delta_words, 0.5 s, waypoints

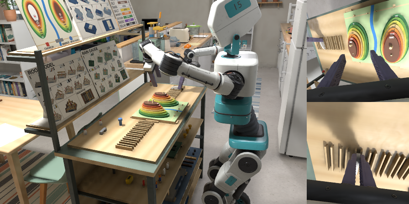R 170 663 1905, -24 97 9, -37 -1 -93, 9. L 2 489 1546, 19 87 46, -32 50 -81, 66. Base. Camera 1574, -1 38 93, 100 4 0

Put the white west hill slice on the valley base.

R left 3 up 39 near 7 tipnear 3 tipleft 2 close 9 L up 1 B500500500
